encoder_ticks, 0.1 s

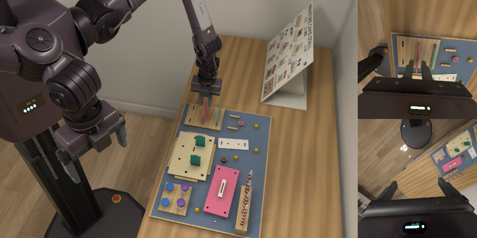R joints 162 10 -127 113 -40 57 -164, 376 -15 520, 0 0 -100, 0 100 0, 110. L joints -7 105 -63 102 -19 4 36, 187 554 104, 0 0 -100, 86 50 0, 20. Torso joints 895. Base. Camera 782 -181 1114, -46 45 -76, 72 70 -2
3888,2164,600,3338,1596,2692,178,110,1971,3246,1333,3211,1827,2088,2461,20,895,0,0,2048

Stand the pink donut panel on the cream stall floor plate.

3887,2163,600,3337,1596,2692,178,110,1964,3200,1343,3174,1818,2078,2444,20,894,0,0,2048
